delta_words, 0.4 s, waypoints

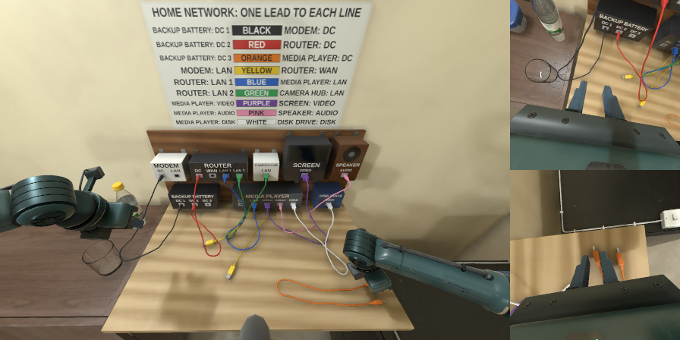R 342 552 250, 50 86 7, 13 0 -99, 21. L -318 372 299, 0 87 49, 100 0 1, 30. Base. Head 0 34. Camera 590, 0 56 83, 100 0 0

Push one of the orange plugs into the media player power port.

R right 1 down 19 near 2 ccw 6 B500500500
